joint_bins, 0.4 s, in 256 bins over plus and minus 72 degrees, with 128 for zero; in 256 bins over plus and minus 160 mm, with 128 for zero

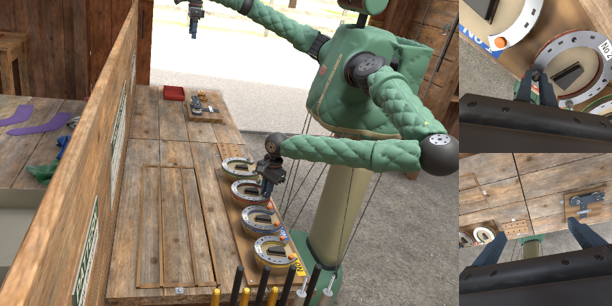R joints 111 51 -95 103 -75 98 -127, 755 -268 1370, 0 0 -100, 0 -100 0, 110. L joints 44 81 -71 129 -112 74 -101, 505 434 937, 0 0 -100, 50 -87 0, 14. Torso joints 826. Base. Camera 977 1530 1664, -24 -86 -44, -97 19 15

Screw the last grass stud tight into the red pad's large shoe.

128 128 128 128 128 128 128 255 129 128 127 128 128 128 57 56 128 128 128 128
